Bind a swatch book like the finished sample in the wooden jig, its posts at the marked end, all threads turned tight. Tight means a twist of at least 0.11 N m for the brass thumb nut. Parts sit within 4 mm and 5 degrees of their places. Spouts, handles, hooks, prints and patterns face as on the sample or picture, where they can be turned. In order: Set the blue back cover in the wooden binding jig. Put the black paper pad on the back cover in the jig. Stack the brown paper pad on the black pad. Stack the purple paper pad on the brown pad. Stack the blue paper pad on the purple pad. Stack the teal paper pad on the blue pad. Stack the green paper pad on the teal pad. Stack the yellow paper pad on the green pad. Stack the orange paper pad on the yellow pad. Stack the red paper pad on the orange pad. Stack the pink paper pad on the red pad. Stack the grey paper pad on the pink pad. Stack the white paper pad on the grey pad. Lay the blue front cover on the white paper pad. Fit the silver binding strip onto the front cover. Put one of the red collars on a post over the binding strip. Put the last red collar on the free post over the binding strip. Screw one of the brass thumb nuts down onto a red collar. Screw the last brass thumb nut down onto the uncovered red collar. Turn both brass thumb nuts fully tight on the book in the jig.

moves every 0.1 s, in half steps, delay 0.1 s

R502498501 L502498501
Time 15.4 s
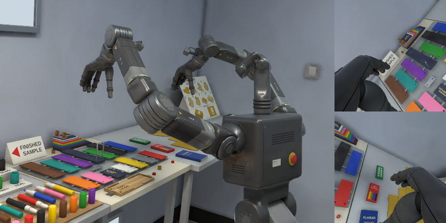C511 R524559692500600500433500574096t515488623i521606624m504606625r487607622l472604602e606529716 L450556607500600500567500426096t515512623i521394624m504394625r487393622l472396602e500555539

R504490499e492502502 L504490499
R505474496e487500504 L505474496501500502500e508474493
R507460496501500502500e485490505 L507458496e514456490
R506462498e486486502 L506458498e512450492
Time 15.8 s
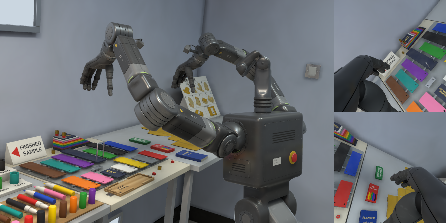C511 R525554691500600500433500574096t515488623i521606624m504606625r487607622l472604602e604528717 L450552606499600500567501426096t515512623i521394624m504394625r487393622l472396602e501550538

R503476503500500500500e487494504 L501474504e505462496
R498494507e485506505 L498494507499500498500
hold
R499502502
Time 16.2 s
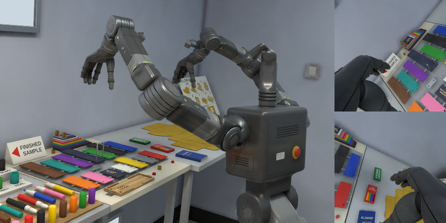C511 R524552692500600500433500574096t515488623i521606624m504606625r487607622l472604602e602528718 L450549607500600500567500426096t515512623i521394624m504394625r487393622l472396602e502545537

hold
hold
hold
B500501503
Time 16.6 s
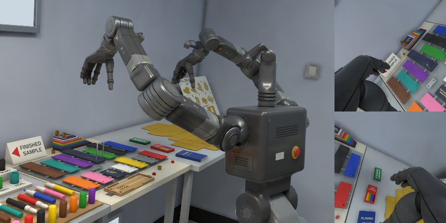C511 R524552692500600500433500574096t515488623i521606624m504606625r487607622l472604602e602528718 L450549607500600500567500426096t515512623i521394624m504394625r487393622l472396602e502545537

B500502510
B500503519
B500504528
B501506537
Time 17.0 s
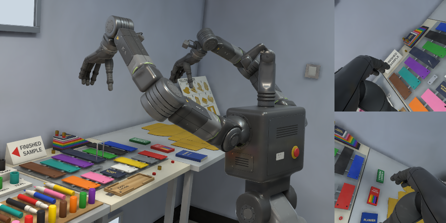C511 R520552687500600500429500571096t515488623i521606624m504606625r487607622l472604602e596528717 L449549598500600500571500429096t515512623i521394624m504394625r487393622l472396602e505545531

B501507544
B500508551
B500510557
B500511563
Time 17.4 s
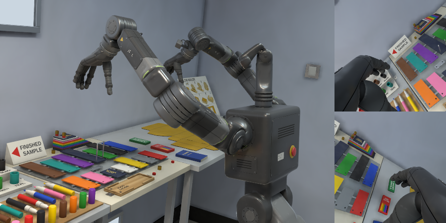C511 R507552671500600500419500559096t515488623i521606624m504606625r487607622l472604602e579528712 L452549572500600500581500441096t515512623i521394624m504394625r487393622l472396602e517545515

B500511569
B500512574
B501512577
B501513579
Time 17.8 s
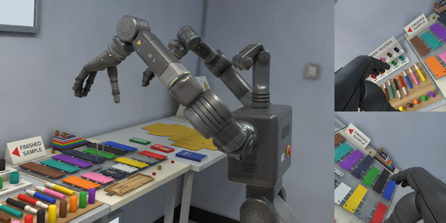C511 R495552644500600500408500540096t515488623i521606624m504606625r487607622l472604602e555528700 L462549536500600500592500460096t515512623i521394624m504394625r487393622l472396602e538545494

B500513581
B500513581
B500513580
B500513580
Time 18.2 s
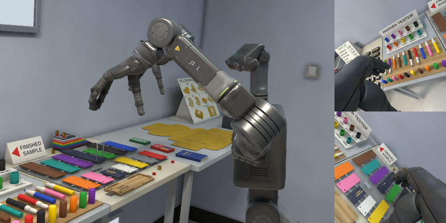C511 R487552612500600500401500516096t515488623i521606624m504606625r487607622l472604602e532528681 L482549499500600500599500484096t515512623i521394624m504394625r487393622l472396602e567545478

B500513578
B501512575
B501512570
B500511565
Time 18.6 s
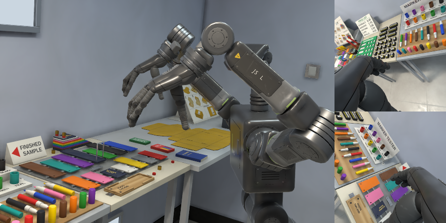C511 R488552581500600500400500493096t515488623i521606624m504606625r487607622l472604602e515528659 L509549470500600500600500507096t515512623i521394624m504394625r487393622l472396602e596545469

B500510559
L503496502 B500508553
B501507547
B501506539
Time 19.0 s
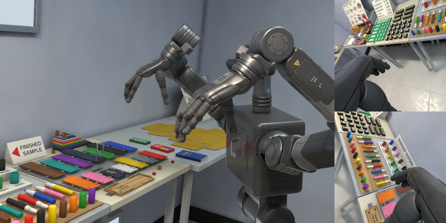C511 R493552560500600500403500476096t515488623i521606624m504606625r487607622l472604602e507528641 L533549454500600500597500524096t515512623i521394624m504394625r487393622l472396602e618545467

B500505531
B500504523
B500503515
B500501507
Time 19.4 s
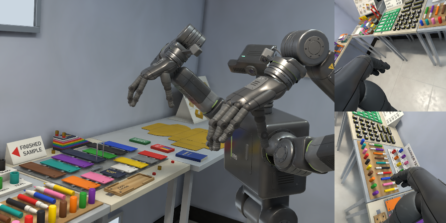C511 R497552550500600500405500469096t515488623i521606624m504606625r487607622l472604602e504528632 L544549447500600500595500531096t515512623i521394624m504394625r487393622l472396602e628545467

hold
hold
hold
hold
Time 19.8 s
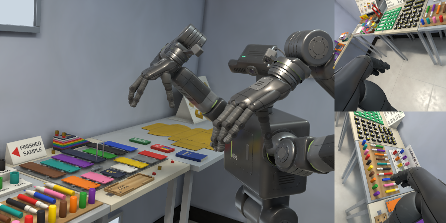C511 R496552550500600500405500469096t515488623i521606624m504606625r487607622l472604602e504528632 L544549448500600500595500531096t515512623i521394624m504394625r487393622l472396602e629545467

hold
E495500
E476500
E448501
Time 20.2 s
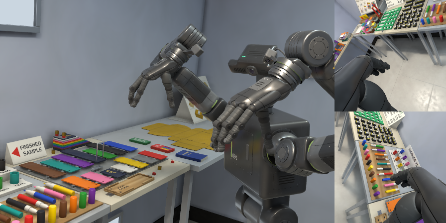C511 R497552550500600500405500469096t515488623i521606624m504606625r487607622l472604602e504528632 L544549447500600500595500531096t515512623i521394624m504394625r487393622l472396602e629545467

E415502
E387502
E364503
E351503
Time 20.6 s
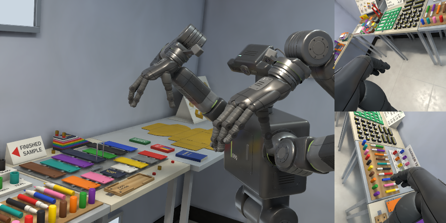C511 R497552550500600500405500469096t515488623i521606624m504606625r487607622l472604602e504528632 L544549447500600500595500531096t515512623i521394624m504394625r487393622l472396602e629545467

E348503
E356503
E374502
E401502
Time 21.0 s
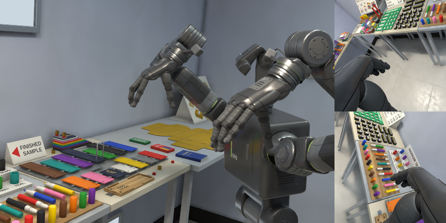C511 R497552550500600500405500469096t515488623i521606624m504606625r487607622l472604602e504528632 L544549447500600500595500531096t515512623i521394624m504394625r487393622l472396602e629545467

E434501
hold
hold
hold
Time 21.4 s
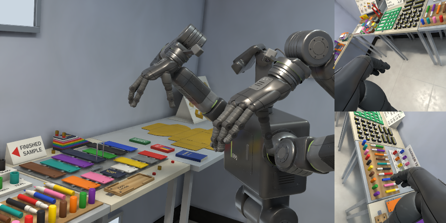C511 R497552550500600500405500469096t515488623i521606624m504606625r487607622l472604602e504528632 L544549447500600500595500531096t515512623i521394624m504394625r487393622l472396602e629545467

hold
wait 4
Ri501500500r500492501l500499501
Ri502500500m501500500r500462496l502480507
Rm502500500r502437471l505448499
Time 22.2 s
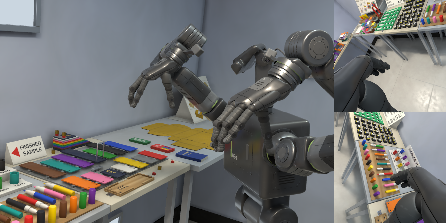C511 R497552550500600500405500469096t515488623i522605624m504606625r487595623l472600604e504528632 L544549447500600500595500531096t515512623i521394624m504394625r487393622l472396602e629545467

Ri502500500m502500500r502445450l507437472
Rr502471453l505456452
Rr501494474
Rl500500480
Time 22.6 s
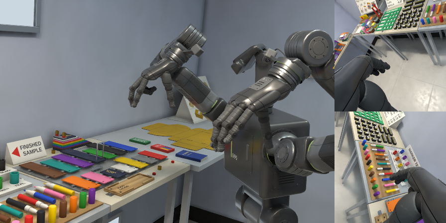C511 R497552550500600500405500469096t515488623i524605624m506606625r489540572l478538566e504528632 L544549447500600500595500531096t515512623i521394624m504394625r487393622l472396602e629545467

Rr501500498
Rr500500498l501500498
R503500501499500498500r500500498
R505504497496498496500r500500498
R508508494493496490500r500500498e497502504
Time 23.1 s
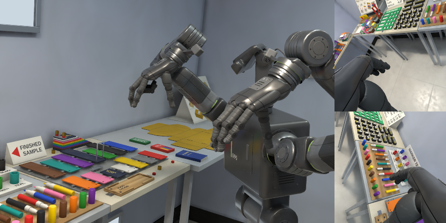C511 R497552550501600500405500469096t515488623i524605624m506606625r490540569l479539560e504529632 L544549447500600500595500531096t515512623i521394624m504394625r487393622l472396602e629545467

R513512489489496487500r500500498e497502508
R518512487487496482500r500500498e495504509
R525516483482494478500e494506510
R530516479480494474500e493508512
